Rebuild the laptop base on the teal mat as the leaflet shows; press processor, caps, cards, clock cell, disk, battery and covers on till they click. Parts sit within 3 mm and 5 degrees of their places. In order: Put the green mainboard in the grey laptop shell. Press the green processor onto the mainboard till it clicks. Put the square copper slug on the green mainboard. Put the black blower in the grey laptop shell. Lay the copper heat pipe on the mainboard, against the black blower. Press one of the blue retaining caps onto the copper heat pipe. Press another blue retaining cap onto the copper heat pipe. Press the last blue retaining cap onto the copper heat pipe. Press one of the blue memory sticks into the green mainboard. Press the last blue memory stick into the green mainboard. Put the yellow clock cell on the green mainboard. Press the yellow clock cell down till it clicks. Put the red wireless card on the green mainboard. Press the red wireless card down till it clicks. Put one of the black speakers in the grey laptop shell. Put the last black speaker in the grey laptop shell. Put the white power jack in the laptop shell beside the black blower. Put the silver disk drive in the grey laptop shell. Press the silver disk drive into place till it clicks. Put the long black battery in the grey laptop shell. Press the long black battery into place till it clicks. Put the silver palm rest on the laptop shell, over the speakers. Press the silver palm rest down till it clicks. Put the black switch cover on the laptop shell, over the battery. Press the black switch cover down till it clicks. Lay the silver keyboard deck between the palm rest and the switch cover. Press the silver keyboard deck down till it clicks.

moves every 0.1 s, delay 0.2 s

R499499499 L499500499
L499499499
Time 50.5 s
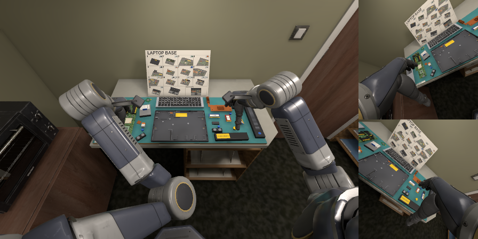C550 R550607348500600500491500600096t515488623i521606624m504606625r487607622l472604602e598605281 L451606338500600500509500400096t515512623i521394624m504394625r487393622l472396602e494602273

L498498499501500499500
L498497501502500499500
L497496502503501498500e495502504
L496494504504502498500e492503507
L494492505505502497500e492502508
L494490506507502496500e491502509
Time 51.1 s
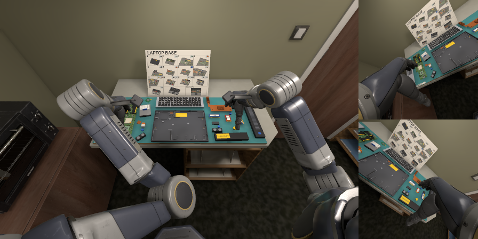C550 R550607348500600500491500600096t515488623i521606624m504606625r487607622l472604602e598605281 L450605339502600503508503400096t515512623i521394624m504394625r487393622l472396602e493603275

L493487506508502496500e489503509
L492485506509503496500e486504510
L491483507510503496500e485504511
L490482507511504496500e483504512
L490479505512505497500e481505512
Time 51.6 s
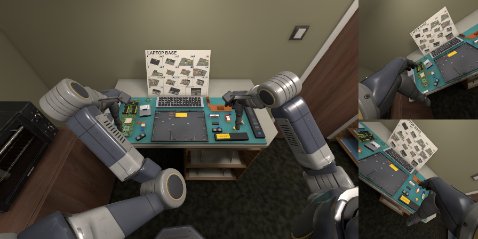C550 R550608348500600500491500600096t515488623i521606624m504606625r487607622l472604602e598605281 L447598344509598517504517401096t515512623i521394624m504394625r487393622l472396602e486604280

L489477503514506497500e479505511
L489475502514506497500e477505511
L488473500515507498500e475505511
L488472496516508500500e473506510
L489472493516509501500e472506509
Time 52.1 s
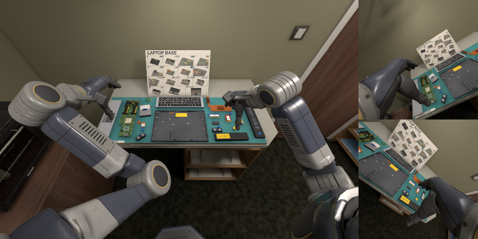C550 R550607348500600500491500600096t515488623i521606624m504606625r487607622l472604602e598605281 L442585348517591539496540408096t515512623i521394624m504394625r487393622l472396602e474607287

L491472490516509502500e470506507
L492471486516510503500e469506505
L493471482516511504500e467505504
L494472478516511506500e465505502
L495473475516512508500e462505501
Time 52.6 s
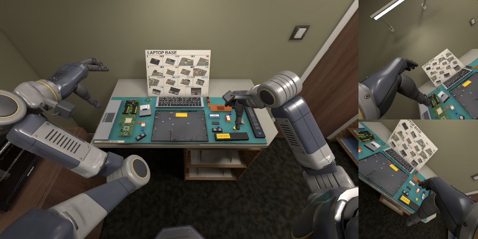C550 R550607348500600500491500600096t515488623i521606624m504606625r487607622l472604602e598605281 L437569344522576561478564427096t515512623i521394624m504394625r487393622l472396602e457610290

L497475473515512510500e459504499
L498477473513511511500e458502497
L499480474511510512500e457500494
L500484477508509512500e456499492
L500488480505508512500e456497490
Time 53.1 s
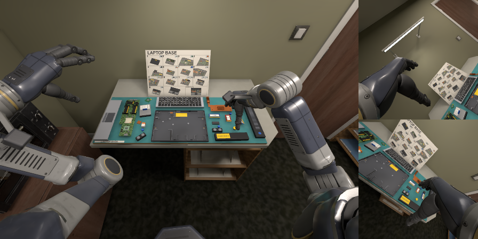C550 R550607348500600500491500600096t515488623i521606624m504606625r487607622l472604602e598605281 L436555331523562575452574453096t515512623i521394624m504394625r487393622l472396602e435611290

L499491484502506511500e456495487
L498495488499503510500e456493484
L496499491496501510500e456491481
L494502494493500509500e456489477
L491506497491498507500e460488474
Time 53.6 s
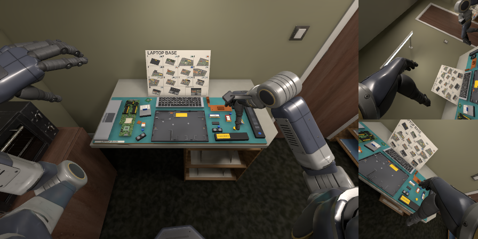C550 R550607348500600500491500600096t515488623i521606624m504606625r487607622l472604602e599605281 L435550323517564575432563462096t515512623i521394624m504394625r487393622l472396602e410607282

L489510498490496506500e463489471
L488514498488495505500e465488468
L485517498487494504500e468487465
L483519497486493502500e472487464
L482522495486493501500e476487463
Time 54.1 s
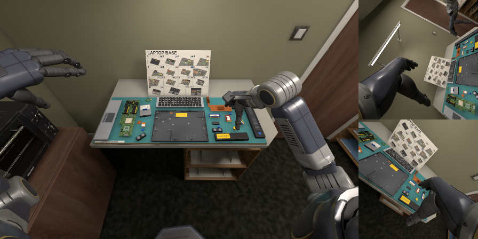C550 R550607348500600500491500600096t515488623i521606624m504606625r487607622l472604602e599605281 L429557321504579561428545447096t515512623i521394624m504394625r487393622l472396602e390600265

L481524494486492501500e479487462
L481524492486491500500e482486462
L480524491486491499500e486486463
L480524490486491498500e490487465
L481524488487491497500e493488466
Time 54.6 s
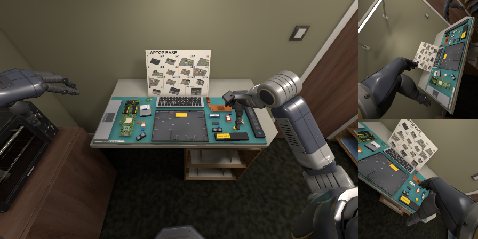C550 R550607348500600500491500600096t515488623i521606624m504606625r487607622l472604602e599604281 L418570318495593538438526426096t515512623i521394624m504394625r487393622l472396602e379592245

L482522487488490497500e494489467
L484521486489491497500e497489473
L485519487490492497500e498491475
L487517487492492497500e500491477
L489514488493493498500e500492480
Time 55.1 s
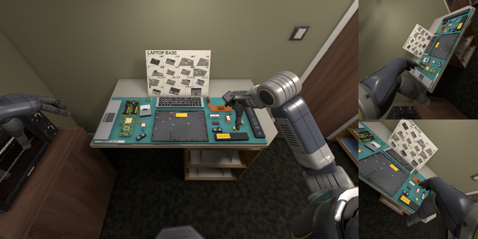C550 R550607348500600500491500600096t515488623i521606624m504606625r487607622l472604602e599605281 L408583311496599514453510413096t515512623i521394624m504394625r487393622l472396602e377587228

L491512489494494498500e501493485
L493510491495495498500e501494488
L495507493496497498500e500495491
L497504495498498499500e500497494
L499502497499499500500
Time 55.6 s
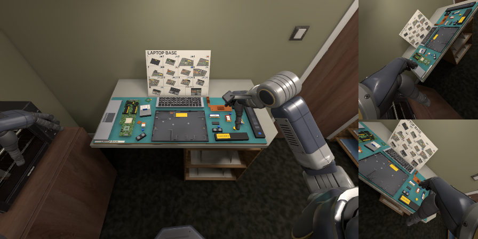C550 R550607348500600500491500600096t515488623i521606624m504606625r487607622l472604602e599605282 L403591305499600502463501407096t515512623i521394624m504394625r487393622l472396602e377583219

L500500498
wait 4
L501499498
hold
L501499498
hold
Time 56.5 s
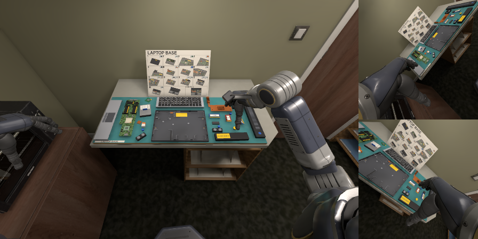C550 R550607348500600500491500600096t515488623i521606624m504606625r487607622l472604602e599605282 L402591304500600500465500406096t515512623i521394624m504394625r487393622l472396602e377583218

hold
R506497494500498500500
R513493488500495500500
R524488478500490500500
R534484469500486500500
R540480463500484500500e518498466
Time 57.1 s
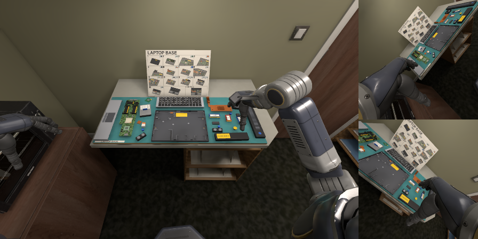C550 R556604343500600500483500599096t515488623i521606624m504606625r487607622l472604602e602605276 L403591304500600500465500406096t515512623i521394624m504394625r487393622l472396602e378583218

R543478461500483500500e526487459
R542479463500483500500e530477455
R537481467500485500500e521481462
R527486475499489500500e510490477
R517491485499493500500
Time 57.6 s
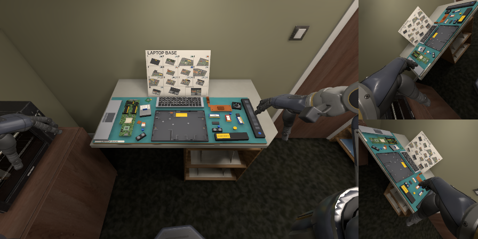C549 R577594325501600501454499589096t515488623i521606624m504606625r487607622l472604602e613599255 L402591304500600500465500406096t515512623i521394624m504394625r487393622l472396602e377583218

R508496493
hold
hold
hold
R500499498500499500500
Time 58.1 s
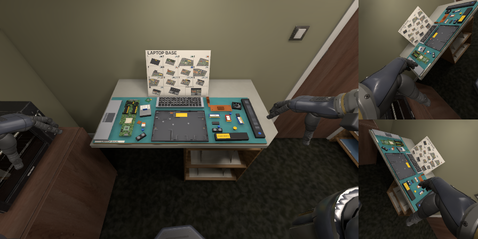C550 R582592321500600500449500586096t515488623i521606624m504606625r487607622l472604602e614598252 L402591304500600500465500406096t515512623i521394624m504394625r487393622l472396602e377583218

hold
R500500499 B503500500
B511499498
B521498496
B532496493
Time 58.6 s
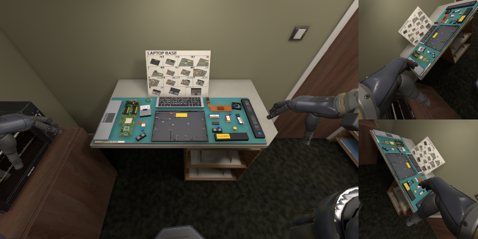C549 R582591321501600501448500586096t515488623i521606624m504606625r487607622l472604602e614598254 L402591305500600500465500406096t515512623i521394624m504394625r487393622l472396602e377583220

B542495492
B549494491
B553494490
B554494489
B553494490
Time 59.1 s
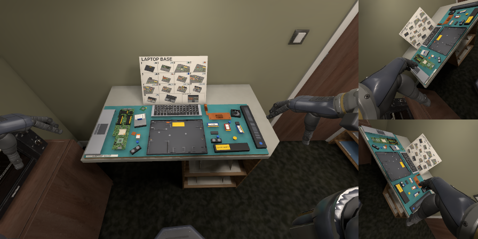C550 R582592321501600500448500586096t515488623i521606624m504606625r487607622l472604602e614598252 L402591304500600500465500406096t515512623i521394624m504394625r487393622l472396602e377583218

B549495491
B543495491
B535496493
B525497495
B514499497
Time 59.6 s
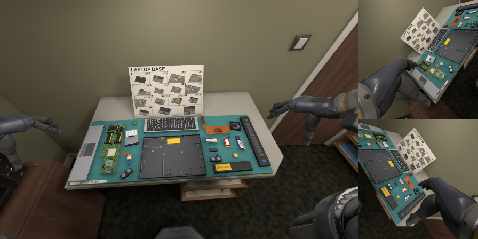C550 R582592320501600500448500586096t515488623i521606624m504606625r487607622l472604602e614598251 L402591303500600500465500406096t515512623i521394624m504394625r487393622l472396602e377583217

hold
hold
hold
hold
hold
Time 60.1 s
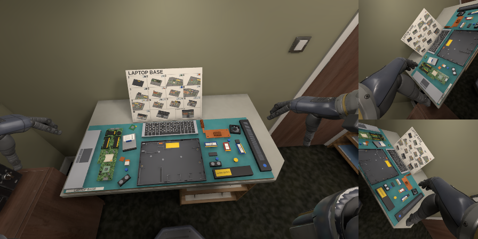C549 R582591320501600501448500586096t515488623i521606624m504606625r487607622l472604602e614598253 L402591304500600500465500406096t515512623i521394624m504394625r487393622l472396602e378583219

hold
hold
hold
hold
R500501498 L500501498
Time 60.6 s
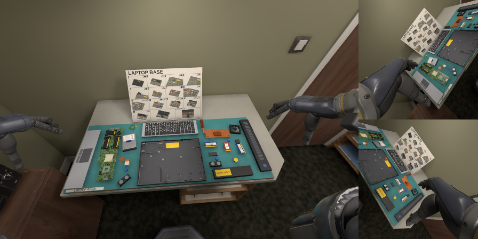C550 R582592320501600500448500586096t515488623i521606624m504606625r487607622l472604602e614598252 L402591304500600500465500406096t515512623i521394624m504394625r487393622l472396602e377583218

R500506500e500506501 L500506500e500506501
R500514500e501514501 L500514500e499514501
R500521500e500521501 L500521500e500521501
R500525499e498525499 L500525499e501524499
R500525498e498525498 L501525498e502525499
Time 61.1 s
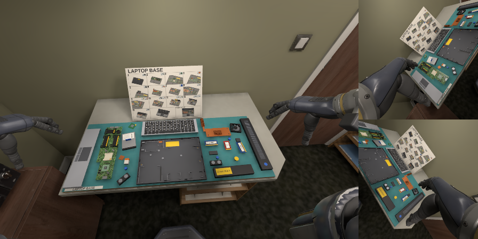C550 R581592321500600500448500586096t515488623i521606624m504606625r487607622l472604602e614598252 L402592304500600500465500406096t515512623i521394624m504394625r487393622l472396602e377583218

R501522498e499522499 L501522498e501523500
R501520499e500520500 L500520499e500521500
R500519499e500519501 L500519499e499519501
R500520499e500520500 L500520499e500520500
R500519499e500519501 L500519499e500519500
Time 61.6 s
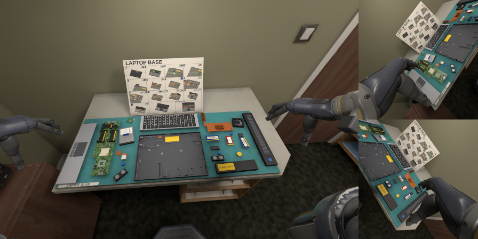C549 R582593321500600500448500586096t515488623i521606624m504606625r487607622l472604602e613599252 L402593304500600500465500406096t515512623i521394624m504394625r487393622l472396602e378584218

R500518499e501519501 L500518499e500519501
R500515499e503516502 L500515499e498517502
R500509499e503510503 L500509499e498511502
hold
hold
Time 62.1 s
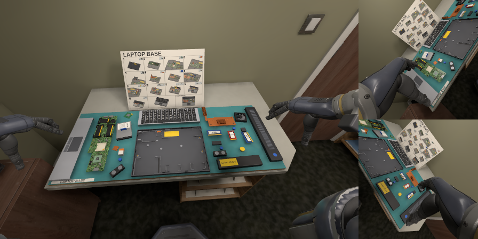C550 R581592321501600500448500586096t515488623i521606624m504606625r487607622l472604602e614598253 L402591304500600500465500406096t515512623i521394624m504394625r487393622l472396602e377583218

hold
hold
hold
R500502499 L500502499
R500509499e500509500 L500509499e500508500
R501516499e501516501 L500516499e499516500
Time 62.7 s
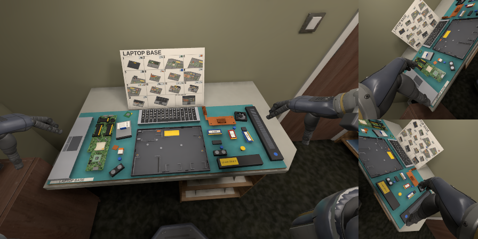C549 R581592321501600500448500586096t515488623i521606624m504606625r487607622l472604602e614598252 L402592304500600500465500406096t515512623i521394624m504394625r487393622l472396602e377583218

R501518499e501519501 L501518499e499519501
R500514499e501514501 L501513499e499515501
Re500507500 L500507499
hold
L500500498
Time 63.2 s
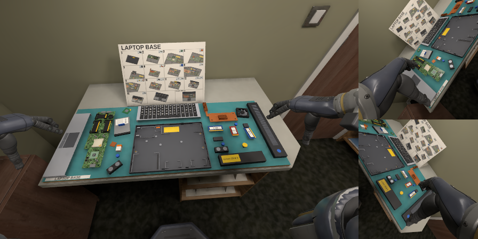C550 R582592321500600500448500586096t515488623i521606624m504606625r487607622l472604602e614598252 L403591304500600500465500406096t515512623i521394624m504394625r487393622l472396602e377583218

hold
hold
hold
B505501496
B513503492
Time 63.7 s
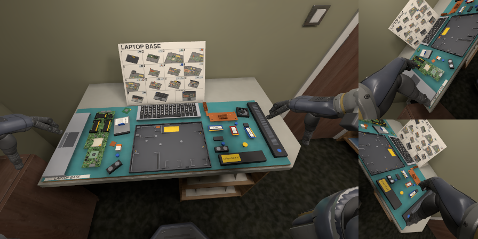C549 R581592321501600500448500586096t515488623i521606624m504606625r487607622l472604602e614598252 L402592304500600500465500406096t515512623i521394624m504394625r487393622l472396602e377583218

B516505490
B510503494
hold
hold
hold
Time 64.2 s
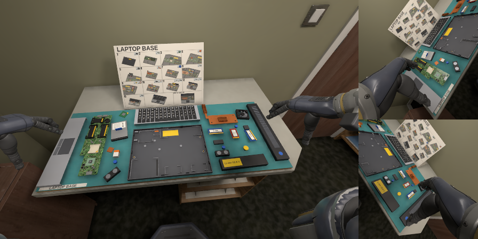C550 R582592320501600500448501585096t515488623i521606624m504606625r487607622l472604602e615598251 L403592304500600499465499406096t515512623i521394624m504394625r487393622l472396602e378583216

hold
L499501503
hold
hold
hold
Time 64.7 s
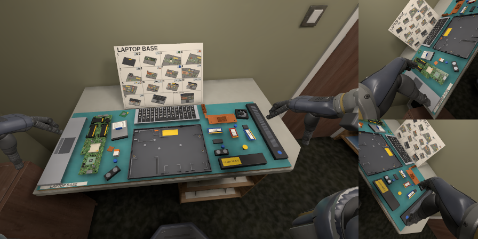C550 R582592321500600500448500586096t515488623i521606624m504606625r487607622l472604602e614598252 L402592304500600500465500406096t515512623i521394624m504394625r487393622l472396602e377583218

hold
hold
Lr500501500
L500500500i501500500m501500500r500518501l500505503
Li502500500r500547490l503533506
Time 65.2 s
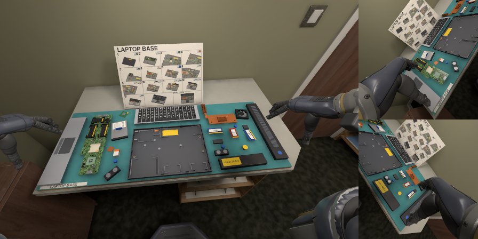C549 R582592321501600500448500586096t515488623i521606624m504606625r487607622l472604602e614598253 L402592304500600500465500406096t515512623i521394624m504394625r487393622l472396602e377583218

Lm502500500r502563461l507560489
Li502500500r503545449l507558460
Lr502520460l503531454
Ll501506469
Lr500501496l501499491
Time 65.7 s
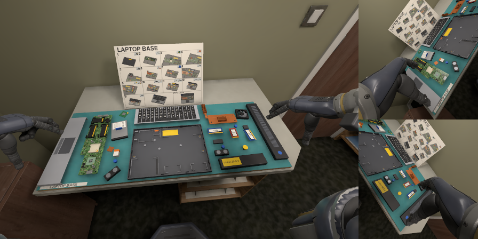C549 R581592321501600500448500586096t515488623i521606624m504606625r487607622l472604602e614598253 L402592304500600500465500406096t515512623i524395624m506394625r490459574l478463572e377583218

Lt500497501i500502501m500503500r500500495l500500496
L500502502500496500500t500495501i500505501l500500497
L501505505500492500500t500498501i500502501
L502509510500484500500t500494502i500503501m500504501r500499498
L503513515500476500500t500501500i500498500m501500500
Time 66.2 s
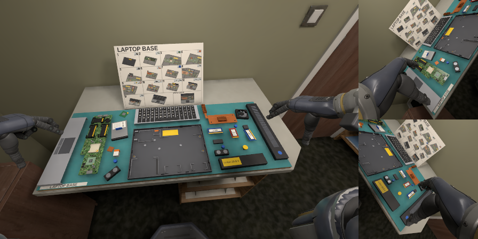C549 R581592321501600500448500586096t515488623i521606624m504606625r487607622l472604602e614598253 L402593306500600500470500405096t515508624i524398625m506396625r490460567l478461560e377583219

L504515519500471500500m500499500
L504517521501469500500e495495520
L504518522501468500500e494494527
L504518521501467500500e495495536
L504517521500467501500
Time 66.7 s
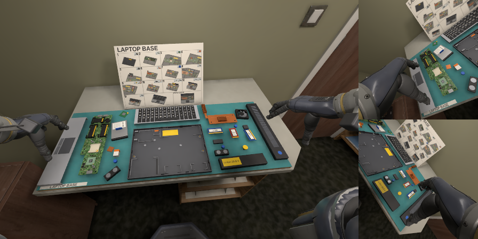C549 R581592321501600500448500586096t515488623i521606624m504606625r487607622l472604602e614598253 L404602316501600499523499403096t515509624i524398626m506396625r490459566l478461559e375582228

L504517521500467501500
L504518521501466500500
L504518521501466500500e511503553
L504518521500467500500e512497551
L504518521500467501500e512485550
